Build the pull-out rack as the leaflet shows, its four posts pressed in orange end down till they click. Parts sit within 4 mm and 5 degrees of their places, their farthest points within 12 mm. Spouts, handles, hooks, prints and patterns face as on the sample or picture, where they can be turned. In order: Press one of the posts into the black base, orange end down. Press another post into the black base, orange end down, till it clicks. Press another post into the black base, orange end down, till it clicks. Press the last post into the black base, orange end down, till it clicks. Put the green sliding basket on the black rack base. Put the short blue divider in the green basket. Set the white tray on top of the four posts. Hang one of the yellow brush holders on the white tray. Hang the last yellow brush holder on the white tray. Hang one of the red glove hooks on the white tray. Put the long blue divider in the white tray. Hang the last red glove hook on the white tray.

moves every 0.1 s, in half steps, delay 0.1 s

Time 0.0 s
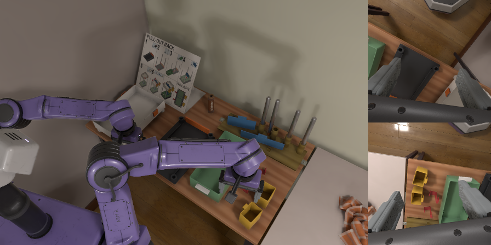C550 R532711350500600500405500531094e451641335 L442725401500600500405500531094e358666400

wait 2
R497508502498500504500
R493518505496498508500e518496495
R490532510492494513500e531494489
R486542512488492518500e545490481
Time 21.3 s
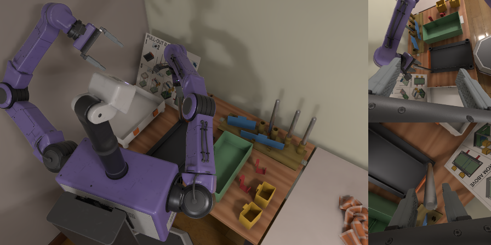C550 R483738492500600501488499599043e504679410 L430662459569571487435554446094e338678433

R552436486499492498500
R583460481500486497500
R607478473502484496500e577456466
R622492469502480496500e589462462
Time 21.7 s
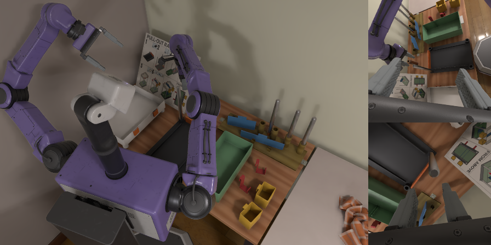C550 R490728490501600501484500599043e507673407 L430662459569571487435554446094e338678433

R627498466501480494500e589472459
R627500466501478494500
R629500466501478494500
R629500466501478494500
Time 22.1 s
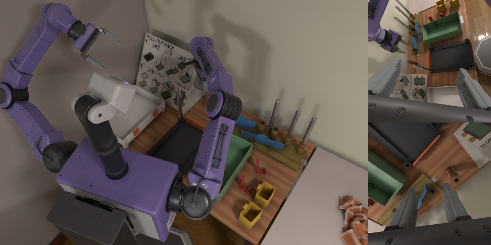C550 R511727484504600502472499596043e522668400 L430662459569571487435554446094e338678433

R629500466501480494500
R629500466501480494500e569504459
R629500466501480494500e567510460
R628502467501480494500e565516460
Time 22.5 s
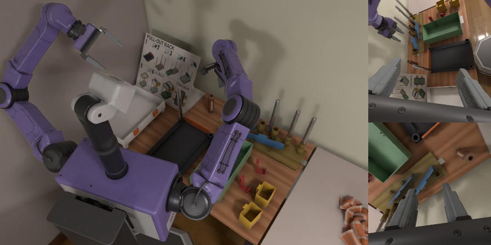C550 R536727478507600504458499591043e534666393 L430662459569571487435554446094e338678433

R628502467501480494500
R626500469504480495500
R626502469504480495500
R625502467504480495500
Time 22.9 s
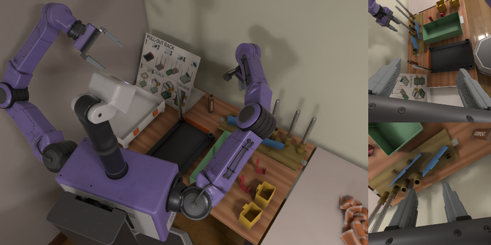C550 R559727473509599507447499585043e545669386 L430662459569571487435554446094e338678433

R623504468501480494500e540528473
R615504470502482496500e536528478
R601504475502484496500e531530485
R577504480502488496500
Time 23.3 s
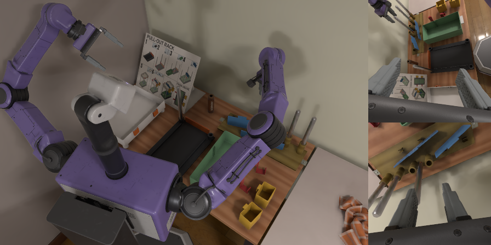C550 R579728467510599509437499578043e552673381 L430662459569571487435554446094e338678433

R552502486500490497500
R527500493
hold
hold
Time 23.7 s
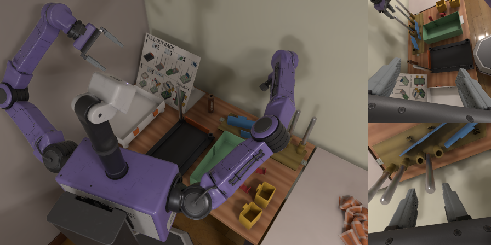C550 R588728465511599510433500574043e555676380 L430662459569571487435554446094e338678433

hold
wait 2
R498504501
R500510503
R501524504502500499500
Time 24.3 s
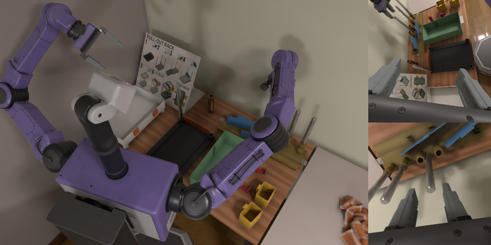C550 R589728465511599510433500574043e555676380 L430662459569571487435554446094e338678433

R504536505
R506550505
R508560507500502500500
R508570507
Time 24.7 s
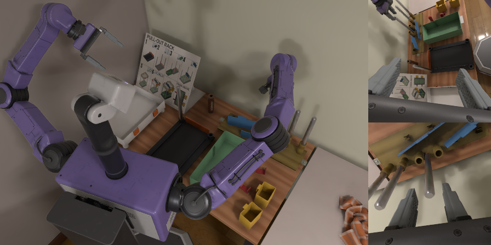C550 R589734466512599511433500574043e556678380 L430662459569571487435554446094e338678433

R509574508
R508570507
R508562507
R505544504
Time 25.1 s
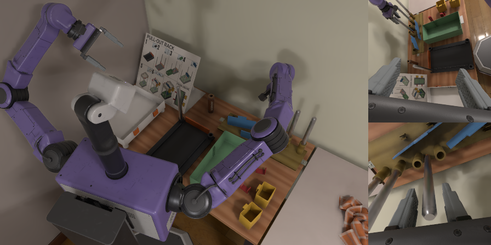C550 R590746467512599510434500575043e556682383 L430662459569571487435554446094e338678433

R504530502
R501514502
Re505510496
hold
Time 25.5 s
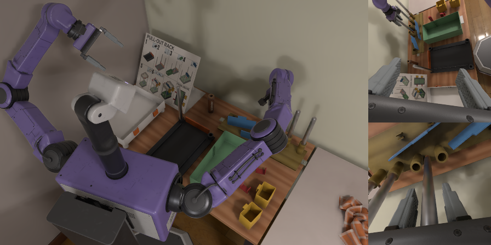C550 R591753468512599510434500575043e557685384 L430662459569571487435554446094e338678433

hold
hold
R502500499500500500460
R500500500500500500460
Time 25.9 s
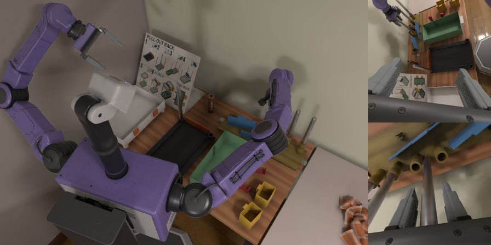C550 R591753468512599511434500575043e557686384 L430662459569571487435554446094e338678433

R500500500500500500475
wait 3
R500498500
R500488500
R500474500
